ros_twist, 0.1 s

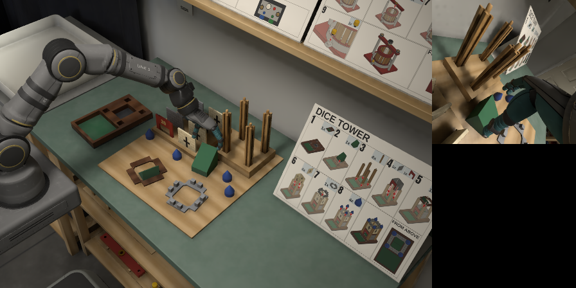R 557 -206 112, 0 1 -100, 26 -96 -1, 77, tips 13 -6 105, 20 84 105, 5 84 105. Base. Camera -192 -1021 1119, 51 53 -68, 72 -70 0

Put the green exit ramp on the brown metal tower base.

twist: {linear: {x: 0.000, y: 0.000, z: 0.000}, angular: {x: 0.00, y: 0.00, z: 0.00}}
gripper: {position: 0.077}
thumb: {thumb_x: 0.000, thumb_y: 0.000, thumb_z: 0.000}
index: {index_x: 0.000, index_y: 0.000, index_z: 0.000}
middle: {middle_x: 0.000, middle_y: 0.000, middle_z: 0.000}
cmd_vel: {linear: {x: 0.000, y: 0.000}, angular: {z: 0.00}}
